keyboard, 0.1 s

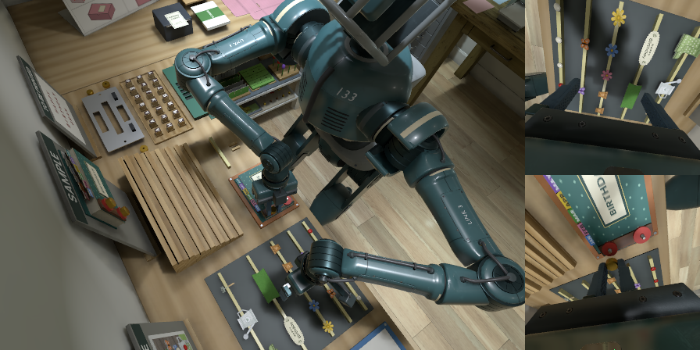R 108 861 377, 8 98 -21, 94 0 35, 20. L 175 825 170, 0 100 0, -84 0 -54, 110. Base. Camera 936, 8 87 49, 100 -9 0

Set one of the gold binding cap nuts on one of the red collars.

R> x8
